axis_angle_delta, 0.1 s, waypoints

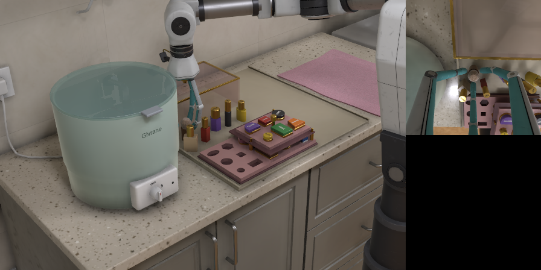R 617 28 60, 0 0 -100, -62 -78 0, 38, tips 0 -25 199, 22 13 199, -22 13 199. Base. Camera -387 1062 879, 58 -63 -51, -75 -66 -4

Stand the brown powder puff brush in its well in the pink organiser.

position: 0.0 0.0 0.0; rotation: -0.94 -0.33 -0.01 0.2; gripper: 2.6; thumb: 0.0 0.5 0.0; index: -0.4 -0.2 0.0; middle: 0.4 -0.2 0.0
base: 0.0 0.0 0.0
